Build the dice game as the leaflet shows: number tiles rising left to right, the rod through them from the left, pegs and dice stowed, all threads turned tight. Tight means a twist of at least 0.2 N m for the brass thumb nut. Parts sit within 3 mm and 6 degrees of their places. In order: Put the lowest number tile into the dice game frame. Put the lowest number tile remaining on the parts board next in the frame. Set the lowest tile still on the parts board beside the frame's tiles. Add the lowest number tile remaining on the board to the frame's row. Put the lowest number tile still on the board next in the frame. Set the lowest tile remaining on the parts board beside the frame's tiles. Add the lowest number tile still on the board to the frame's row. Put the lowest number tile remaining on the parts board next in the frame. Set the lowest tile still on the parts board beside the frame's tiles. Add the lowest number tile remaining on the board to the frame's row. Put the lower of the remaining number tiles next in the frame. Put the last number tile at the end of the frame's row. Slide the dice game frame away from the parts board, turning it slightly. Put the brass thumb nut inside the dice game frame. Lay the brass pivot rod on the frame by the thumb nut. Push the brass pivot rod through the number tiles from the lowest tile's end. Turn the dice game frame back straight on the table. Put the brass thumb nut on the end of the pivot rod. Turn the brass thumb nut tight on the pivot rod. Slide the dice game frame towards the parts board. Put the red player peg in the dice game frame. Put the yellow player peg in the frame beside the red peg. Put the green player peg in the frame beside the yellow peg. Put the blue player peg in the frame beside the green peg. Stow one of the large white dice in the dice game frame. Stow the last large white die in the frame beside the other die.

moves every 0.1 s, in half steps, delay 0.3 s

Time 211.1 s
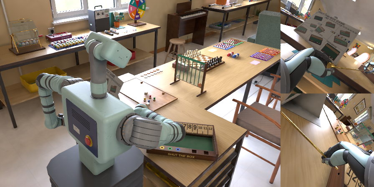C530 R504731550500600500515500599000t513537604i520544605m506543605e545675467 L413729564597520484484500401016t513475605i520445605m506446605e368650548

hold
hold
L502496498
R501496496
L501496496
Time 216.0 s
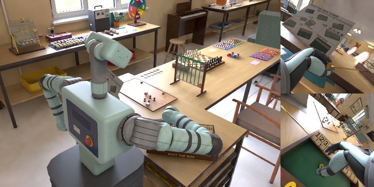C530 R545714520500600501516499599057t513504604i520574605m506574605e576663434 L434730560596521485485500401014t513473604i520446605m505447605e371653550

R572544428 L555498487
R545562455 L549498489t502481493i498511496
R520568479 L541496493t502482494m500507497
R506558492 L530498495t502483494i499510496
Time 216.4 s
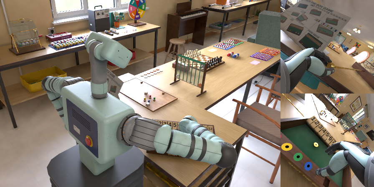C530 R564718502500600500516500599057t513504604i520574605m506574605e581656412 L447730558597521485485500401014t513473604i520446606m505447605e373657551

R500538498 L518496496i499510497
R500516498
R497504497 Li498510497
hold
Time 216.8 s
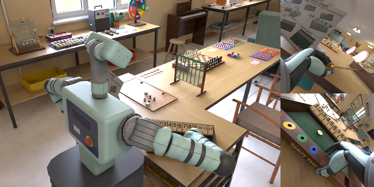C530 R568732498500600500516500599057t513504604i520574605m506574605e579661407 L456730557596521485484500401014t513474604i520446605m505447605e375661552

L500498498
hold
hold
hold
R500498500 L498498498
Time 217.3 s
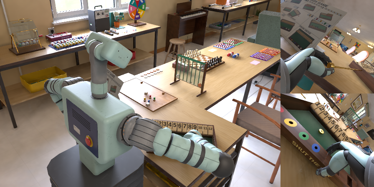C530 R568733498500600500516500599057t513504604i520574605m506574605e578663407 L456730556596522485484500401015t513474604i520446605m505447605e376661552

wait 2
R500496498
hold
Rt500507500i500495500m500494500
Rt500513500i500489500m500489500
Rt500513500i500488500m500488500
Rt500510500i500489500m500489500
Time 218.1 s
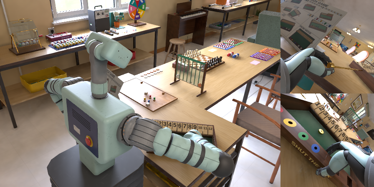C530 R568733498500600500516500599057t513504604i520574605m506574605e578663407 L456730557596521485484500401015t513474604i520446605m505447605e376661552

Rt500506499i499499499m499499499
Rt501519496i499494499m499494498
Rt503531490i498488497m499488496
Rt503532489i499486497m500487496
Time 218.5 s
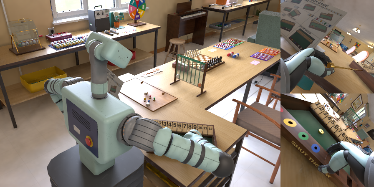C530 R568733498500600500516500599037t513514605i520563606m506563605e578663407 L456730557596522485484500401015t513474604i520446605m505447605e376661552

Rt503534487i499482495m500483494 L508496498
L523496495
L543496492t501483494
Rt503533488i498483496m499484495 L561496488502502500500
Rt503532489i498484496m499485495 L569496486
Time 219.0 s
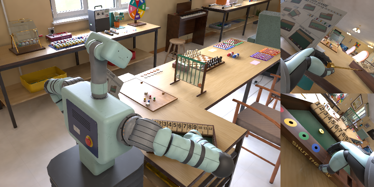C530 R568733498500600500516500599034t513517604i520563605m506563605e578663407 L457730556596522485484500401015t513474604i520446605m505447605e376661552

Rt502531490i498485497 L573496487500500500500e534536506
Rt502530490i498486497m499486496 L573498487
Rt502528491m499487496 L573498485
Ri498487497 L579496486t502484494m500508497
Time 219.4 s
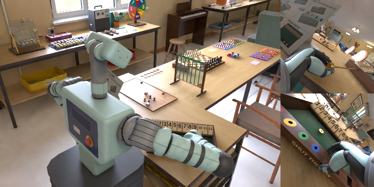C530 R568733498500600500516500599034t513516604i521562605m506563605e578663407 L469730554596521484484500401015t513473604i520446605m505447605e380667552

Rt502527492m499488496 L575496487t501494498
Rt502526492 L573498485t500496499i500502500
L575496485i500501500m500503499
L575496487t499498500m500502500
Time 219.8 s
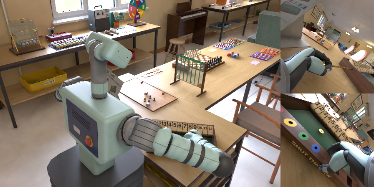C530 R568733498500600500516500599034t513516604i520563605m506563605e578663407 L486730552596521484484500401000t514462601i519454603m505451603e388676553

L575496487t499500500i500500501m500501500
Rt503528491m500487496 L563498488t498502501i501498501m500501500
L549498491t498504501i501498501m500500501
L539498493e537512502
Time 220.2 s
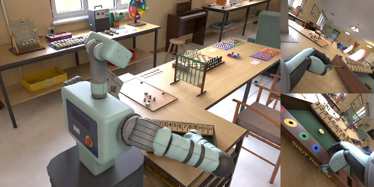C530 R568733498500600500516500599034t513516604i519562605m505563605e578663407 L502730549596521484484500401000t515462601i519454603m505452604e399684552

L529498493t499503501m500499500
L518498496t500504501i500498500m500499500
Lt499506502i500497501m500498501
L503498497
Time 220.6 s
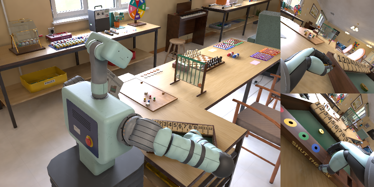C530 R568733498500600500516500599034t513516604i520563605m505563605e578663407 L514730547596521484484500401001t513465603i520452605m505451605e408689551

Lt500503501i501496502
hold
Li501495502
R500498498 L500498498
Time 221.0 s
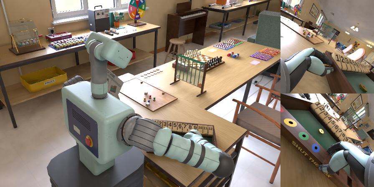C530 R568733498500600500516500599034t513516604i520563605m505563605e578663407 L516730547596521484484500401007t513471604i520452604m505450605e410690551

Li501494501
hold
L502496500i500494501
L502496500
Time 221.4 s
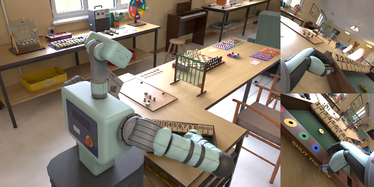C530 R568733498500600500516500599034t513516604i520563605m505563605e578663407 L516730547596521484484500401009t513472605i520451605m505450606e410689551

hold
Lt500504500i501492501m500496500
Lt500509500i501485500m500491500
L500498500t500514500i500479500m500487500
L498496498t500511500i500480499
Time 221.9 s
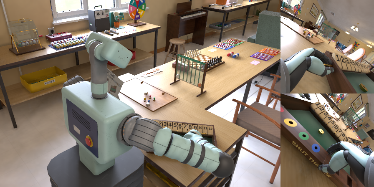C530 R568733498500600500516500599034t513516604i520563605m505563605e578663407 L516730547596521484484500401010t513472605i519449605m505450606e410689551

L496496499i500486499
L492498500i500499500
Rt501528491 L490498500i500507501
L490496500i500509501
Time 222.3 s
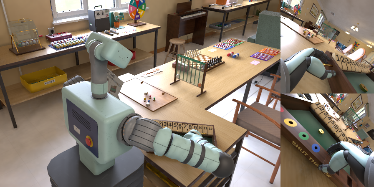C530 R568733498500600500516500599034t513516604i520563605m505563605e578663407 L516730547596521484484500401037t513484605i520431605m505438606e410689551

L488496501
L479498505
L467498510
L461498511
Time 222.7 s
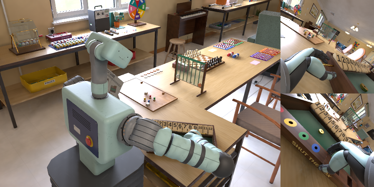C530 R568733498500600500516500599034t513516604i520563605m506563605e578663407 L515730547596521484484500401039t513486605i520432605m505436606e408689552

L459498509
L463498509500498498500
L473496508
L486496503
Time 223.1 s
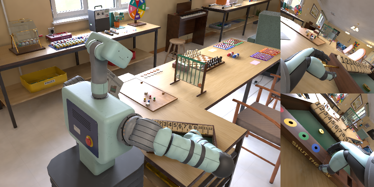C530 R568733498500600500516500599034t513516604i520563605m506563605e578663407 L508730549596521484484500401038t513486605i520435606m505436606e403686552

hold
hold
L497498497t500499500i500502500m500502500
L495498497t500493500i500507500m500507500
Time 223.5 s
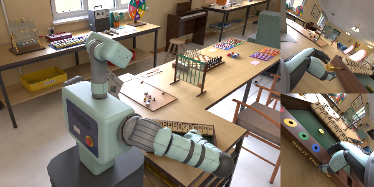C530 R568733498500600500516500599034t513516604i520563605m506563605e578663407 L502730551597521485485500401038t513486605i520435606m505436606e399684553

Lt500488500i500512500m500513500
Lt500488500i500512500
Lt500495500i500506500
Lt500500499m500502499
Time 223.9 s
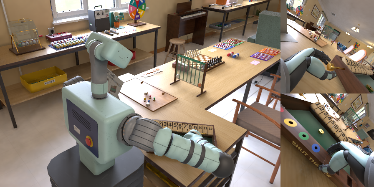C530 R568733498500600500516500599034t513516604i520563605m506563605e578663407 L502730551597521485485500401030t513483605i520439606m505440606e399684552

Lt501492497i499504498m500505497
Lt501484495i499508497m500508496
Lt502479493i499510497m500510496
L496498499i499509497
L487498499t502479493i498510497m499511496
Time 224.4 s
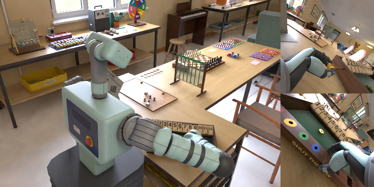C530 R568733498500600500516500599034t513516604i520563605m506563605e578663407 L502730551597521485485500401017t513477604i520447606m505447605e398684552

L478496501m499511495
L470496503t502480493
L468498503t502482494m500510496
L468498503t502483494i498509497m500509496
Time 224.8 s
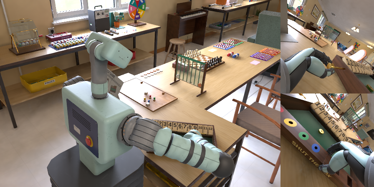C530 R568733498500600500516500599034t513516604i520563605m506563605e578663407 L501730551597521485485500401014t513475604i521448605m506448605e398683552

L468496503t502484494
L468496503t501484495i499508497
L468498503t501485495m499509496
L471498498
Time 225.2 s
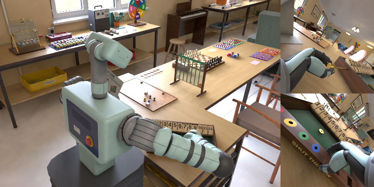C530 R568733498500600500516500599034t513516604i520563605m506563605e578663407 L494730552597521485485500401015t513475604i520448605m506448606e393680553

L477498497
L487496497t501484494i498509497
Lt501483494
Lm500510496
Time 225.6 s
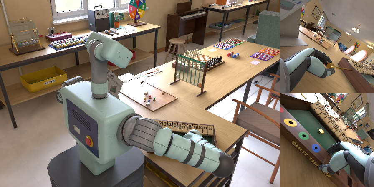C530 R568733498500600500516500599034t513516604i520563605m505563605e578663407 L488730553597521485485500401015t513475604i521448605m505448605e389677552

Lt502481494i498510497
Lm500510495
L499496496
L499494494t501482494
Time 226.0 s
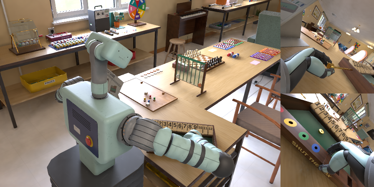C530 R568733498500600500516500599034t513516604i520563605m506563605e578663407 L486730553597521485485500401014t513475604i520448605m505448605e388676552

Lt501483494m499510496
L499494496t501485495i498510497
hold
Li499509497m500509496
hold
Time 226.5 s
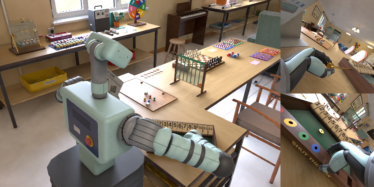C530 R568733498500600500516500599034t513516604i520563605m505563605e578663407 L486730552597521485485500401014t513475604i520447606m505447605e388676552

hold
L502498498t501485495i498508497m500508497
L507498496
L511496495
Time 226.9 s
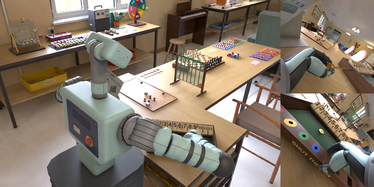C530 R568733498500600500516500599034t513516604i520563605m505563605e578663407 L486730552597521485485500401014t513475604i520448605m505448605e388676552

L511496495t501483494m499509496
L511496495i499509497
L511496495t501482494
L511496495i498510497m500510496
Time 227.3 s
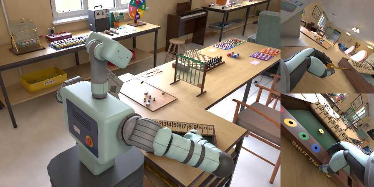C530 R568733498500600500516500599034t513516604i520563605m505563605e578663407 L487730552597521485485500401015t513475604i520448605m506448605e389677552

L511496495
L511496495
L511498495
L511498495
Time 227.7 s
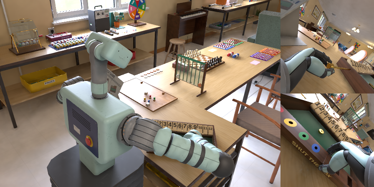C530 R568733498500600500516500599034t513516604i520563605m505563605e578663407 L490730552597521485485500401014t513475604i520448605m505448605e390678552

L509496496
L509496496
L511496495
L511496495
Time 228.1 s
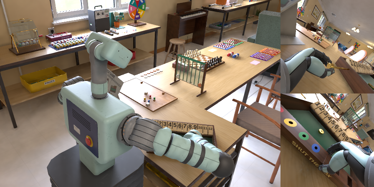C530 R568733498500600500516500599034t513516604i520563605m505563605e578663407 L492730551597521485485500401014t513475604i520448605m505448605e392680552

L511498495
L512498497
L512496497
L511496495e513502505
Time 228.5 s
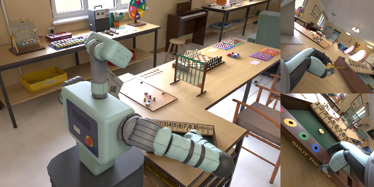C530 R568733498500600500516500599034t513516604i520563605m505563605e578663407 L495730551597521485485500401014t513475604i520448605m505448605e393681552

L511496495t501483494i499509497m500509496
L511498495
L509498496
L509496496
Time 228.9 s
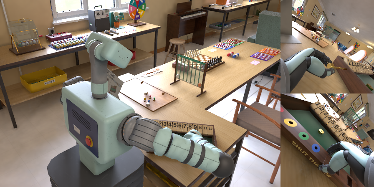C530 R568733498500600500516500599034t513516604i520563605m505563605e578663407 L497730550597521485485500401014t513475604i520448605m505448605e395682552

L511496495
L511498495
L511498495
L511496495
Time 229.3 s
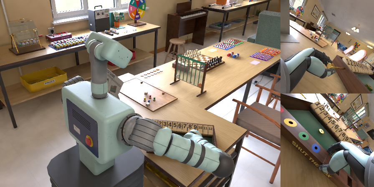C530 R568733498500600500516500599034t513516604i520563605m505563605e578663407 L500730550597521485485500401014t513475604i521448605m506448605e397683552

L511496495t501484495
L509496496
L509496496
L511498495
